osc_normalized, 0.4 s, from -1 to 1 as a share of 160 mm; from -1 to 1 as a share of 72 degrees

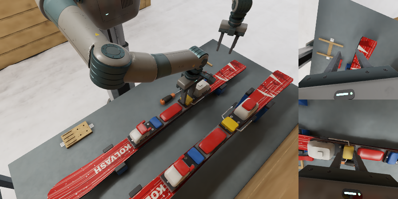R 548 66 117, 0 0 -100, 0 -100 0, 39. L 451 475 144, 0 0 -100, 89 46 0, 60. Base. Camera 833 -361 801, -48 33 -81, 62 78 -4

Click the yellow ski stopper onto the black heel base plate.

[0.009, -0.029, -0.003, 0.000, 0.000, 0.000, 0.54, 0.000, 0.000, 0.000, 0.000, 0.000, 0.000, 0.06, 0.000, 0.000, 0.000]
